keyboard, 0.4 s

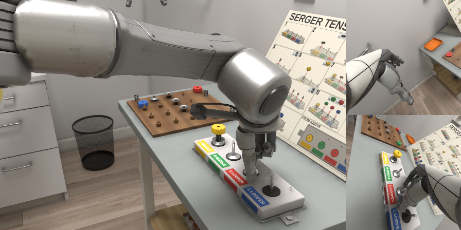R 136 370 558, 6 100 -2, 30 0 95, 20, tips 16 26 122, 17 76 123, 7 47 80, -11 43 72. L -96 135 1250, 0 100 0, -97 0 -24, 104, tips 9 10 133, 25 -112 135, 6 -113 135, -11 -113 131. Base. Camera 1222, -2 41 91, 100 4 0

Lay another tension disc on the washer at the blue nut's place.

R> r29
